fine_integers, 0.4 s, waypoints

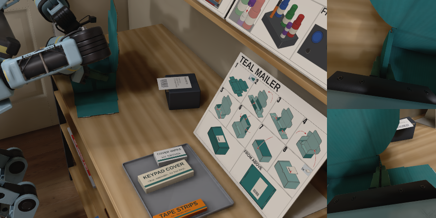R 493 -105 880, 87 -19 -46, -22 -98 -1, 2. L 534 124 846, 48 -10 -87, -25 -97 -2, 9. Base. Camera 108 -1347 1667, 37 72 -59, 89 -45 0
49349,-10530,87960,25830,-2897,15721,239,53408,12419,84586,29777,-3822,7783,917,0,0,0

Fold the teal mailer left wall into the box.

49462,-10509,87635,25835,-2854,15541,0,53516,12584,82965,29711,-3875,8089,0,-11,1,0
